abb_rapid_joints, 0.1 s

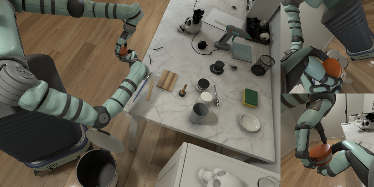R joints 50 31 -32 78 119 -64 18, 545 -19 826, -44 72 -54, 82 56 7, 44, tips 12 13 104, 17 71 107, 4 70 106. L joints 84 12 -40 42 139 -135 -50, 539 -10 857, 0 0 -100, 83 56 0, 63, tips 13 -1 105, 18 -75 105, 4 -78 105. Torso joints 180. Camera 255 -693 1593, 29 46 -84, 90 -44 7
T_ROB_R: MoveAbsJ [49.8,31.4,-31.9,77.7,118.8,-63.7,18.2], vmax, fine, tool0;
T_ROB_R: g_MoveTo 44.3;
T_ROB_R: Set_thumb [12.5,13.4,104.3];
T_ROB_R: Set_index [17.4,70.6,107.0];
T_ROB_R: Set_middle [3.7,70.0,105.5];
T_ROB_L: MoveAbsJ [84.4,11.6,-39.5,42.2,138.6,-135.2,-49.9], vmax, fine, tool0;
T_ROB_L: g_MoveTo 62.9;
T_ROB_L: Set_thumb [13.1,-1.0,104.8];
T_ROB_L: Set_index [17.7,-75.3,105.4];
T_ROB_L: Set_middle [3.6,-77.7,105.2];
Set_torso [180.2];

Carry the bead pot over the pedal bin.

T_ROB_R: MoveAbsJ [49.8,31.4,-31.8,77.7,119.0,-63.7,18.2], vmax, fine, tool0;
T_ROB_R: g_MoveTo 29.3;
T_ROB_R: Set_thumb [15.1,48.4,92.3];
T_ROB_R: Set_index [17.1,54.9,105.5];
T_ROB_R: Set_middle [4.1,47.8,99.3];
T_ROB_L: MoveAbsJ [84.3,11.7,-39.5,42.4,138.6,-135.2,-49.8], vmax, fine, tool0;
T_ROB_L: g_MoveTo 55.0;
T_ROB_L: Set_thumb [13.1,-5.0,104.8];
T_ROB_L: Set_index [17.7,-70.3,105.4];
T_ROB_L: Set_middle [3.6,-72.7,105.2];
